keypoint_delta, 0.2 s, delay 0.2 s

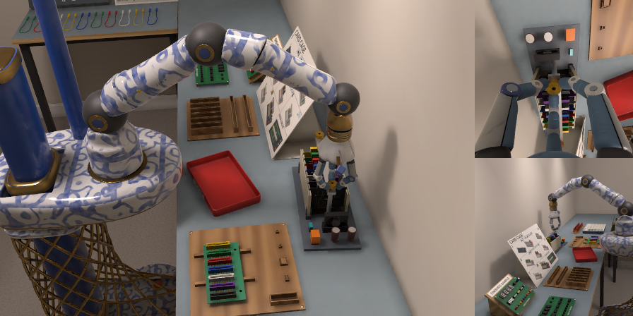R 218 855 952, -1 100 0, -83 -1 56, 20, tips 0 -18 145, 16 8 145, -15 9 145. Base. Camera 1003, -2 63 78, 100 3 0

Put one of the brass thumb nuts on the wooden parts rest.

R499497499489499508512500493t500506498i492496496m507495497 B500500500
